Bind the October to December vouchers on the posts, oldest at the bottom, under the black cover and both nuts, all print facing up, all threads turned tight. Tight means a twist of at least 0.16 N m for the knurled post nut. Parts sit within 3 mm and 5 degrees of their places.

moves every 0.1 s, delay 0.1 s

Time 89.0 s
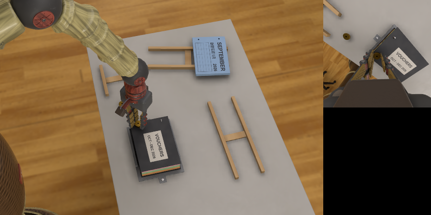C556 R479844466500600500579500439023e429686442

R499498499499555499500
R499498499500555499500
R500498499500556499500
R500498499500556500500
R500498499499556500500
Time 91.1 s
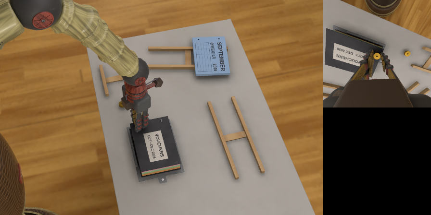C556 R479844466499600500441499581023e429687442

R499498499500494499500
R499498499500477500500
R499498498500458500500
R499499498501448500500
R499499499501446500500
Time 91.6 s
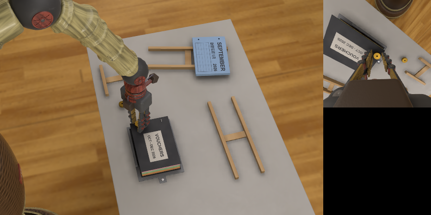C556 R480844466500600500417500556031e429686442

R499499499500445500500
R499498499500445500500
R499498499500445501500
R500498499501444501500
R500498499501444500500
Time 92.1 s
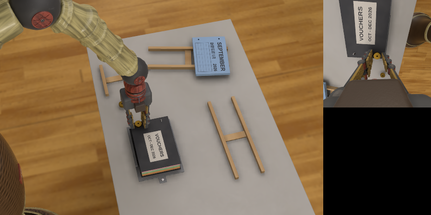C556 R479844466500600499409500458031e429687442

R499498498501445500500
R499498498501445500500
R499498499501445500500
R500498499500444500500
R500499499500444500500
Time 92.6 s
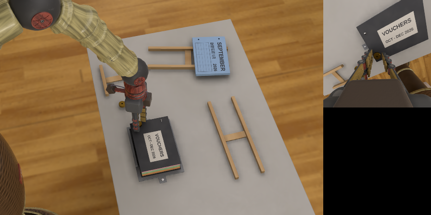C556 R479844466500600500491500400031e428687442

R499499499501445500500
R499498499501445500500
R499498499501444500500
R499498499500444500500
R499498499500445500500
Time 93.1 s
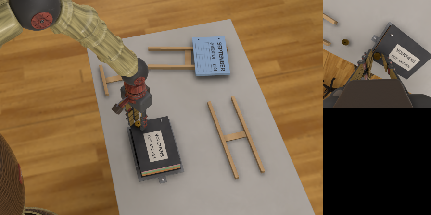C556 R480844466500600500582500442031e428687442

R499498499501445500500
R499498499501445500500
R499498498501444500500
R499498499500444500500
R499499499500445500500
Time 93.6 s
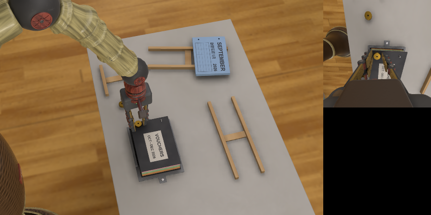C556 R479844466500600500591500542031e428687442

R499499499501445500500
R499498498501445500500
R500498498501444500500
R499498499501448500500
R499498499500468500500
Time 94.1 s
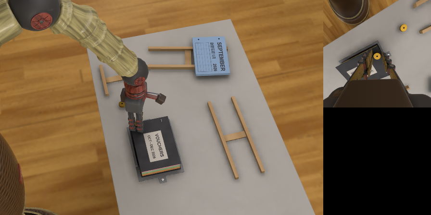C556 R480844466500600500510500600031e428687441

R500498499500489500500
hold
R499498499500500500500
hold
R499498499
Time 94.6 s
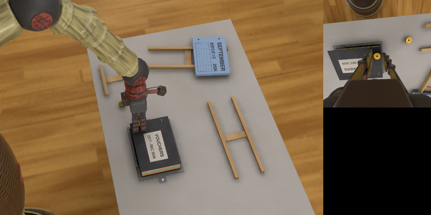C556 R480844466500600500481500598031e428687442

R499498499500500500488
hold
hold
hold
hold
hold
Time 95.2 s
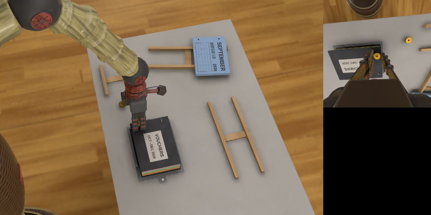C556 R480844466500600500481500598023e428687442

R499499499500504500500
R499499499500523500495
R499499499500544500500
R499499499500554499500
R499499499499555499500
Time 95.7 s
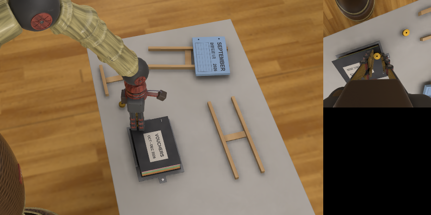C556 R480844466500600500515500599023e428687442

R499499499499555500500
R499499499500556500500
R499499499500556500500
R499499499500556500500
R499499499500556500500
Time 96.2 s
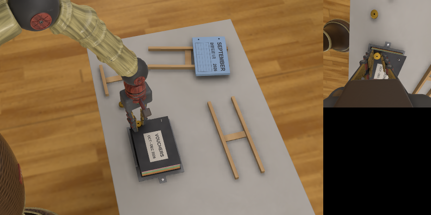C556 R480844466500600500593500537023e428687442

R499499499500555500500
R499499499500555500500
R499499499499556500500
R499499499499556500500
R499499499500555500500
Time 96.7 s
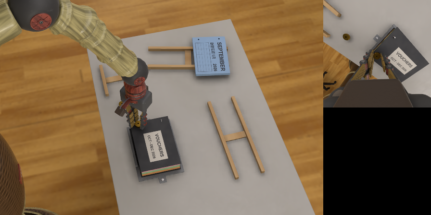C556 R480844466500600500579500438023e428687442

R499499499500555499500
R499499499500556499500
R499499499500556500500
R500499499499556500500
R500499499499555500500
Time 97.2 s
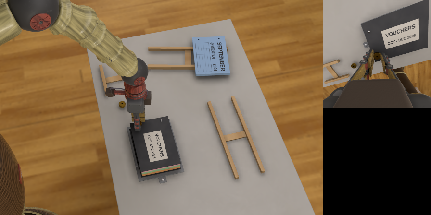C556 R479844466500600500486500401023e428687441

R499498499499555499500
R499498499500556499500
R500498499500556500500
R500498499500556500500
R500498499499555500500
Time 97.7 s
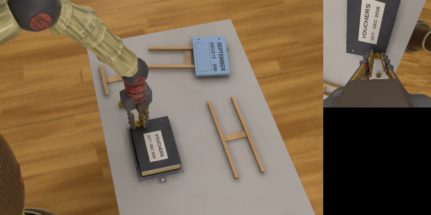C556 R479845466500600500407500462023e428687441

R500498499499555500500
R500499499499556499500
R500498499499556499500
R500498499500551499500
R499498499500532500500
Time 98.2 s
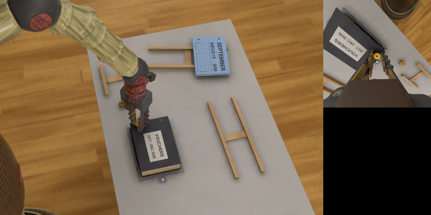C556 R479845466500600500421500561023e428688442

R499498499500512500500
hold
hold
R499498498500499500510
R499498498500498500508
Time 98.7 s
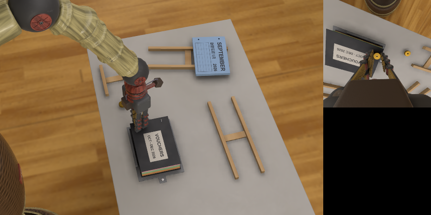C556 R479845466499600500442500581023e428688441

hold
R499498499500495500500
R499498499500477500500
R500499499501458500500
R499499499501448500500
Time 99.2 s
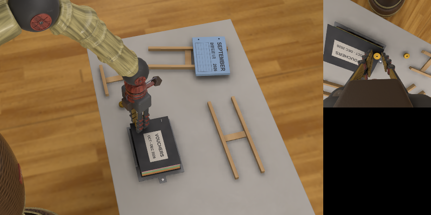C556 R479844466499600500429500571031e428688441

R499498499501446500500
R499498499501445500500
R499498498501445500500
R499498498501445500500
R500498499500445500500
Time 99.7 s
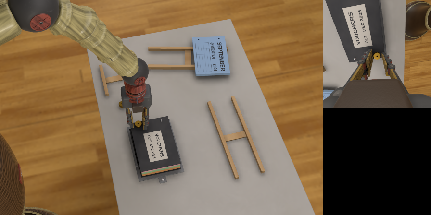C556 R479845466500600500402500478031e428688441

R500499499500445500500
R499499499501445500500
R499498499501445500500
R499498499501444500500
R499498499501444500500
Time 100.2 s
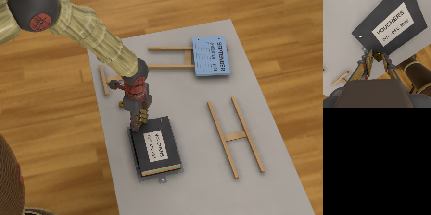C556 R480845466500600500469500405031e427688441

R499498498500445500500
R499498498500445500500
R499498499501445500500
R500498499501445500500
R500498499500445500500
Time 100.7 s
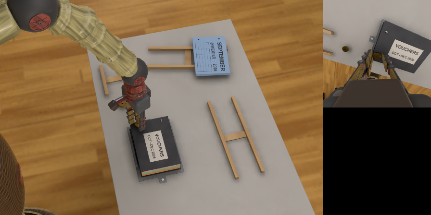C556 R479845466500600500567500425031e427688441

R499499499500445500500
R499499499501445500500
R499498499501445500500
R500497499500445500500
R499498499500444500500
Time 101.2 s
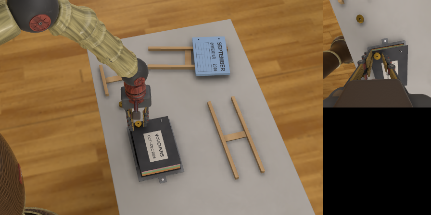C556 R479845466500600500598500519031e427688441

R499499499501444500500
R499498499501445500500
R500498499501445500500
R499498499501445500500
R499498498500449500500
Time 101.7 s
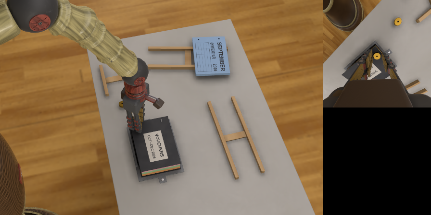C556 R480845466500600500533500595031e427688441

R499498499500468500500
R499498499500488500500
hold
hold
R499499499501501500483
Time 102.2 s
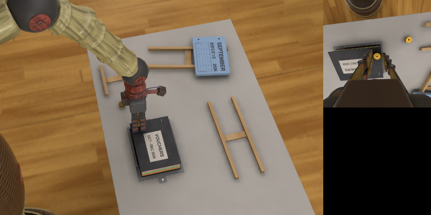C556 R479845466500600500483500599031e427688441

hold
R500498499500500500500
hold
R499498499
hold
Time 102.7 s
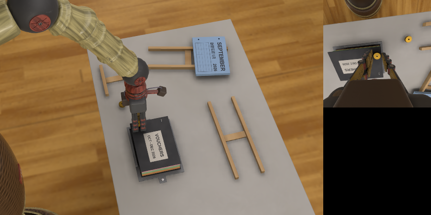C556 R480845466500600500484500599028e427688441

hold
hold
hold
hold
R499498499500504500500
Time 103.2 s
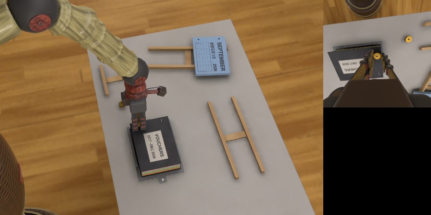C556 R480845466500600500484500599023e427688441

R499498499500523500500
R499498499500543500500
R499498499499553500500
R499498499499555500500
R499498499499554500500
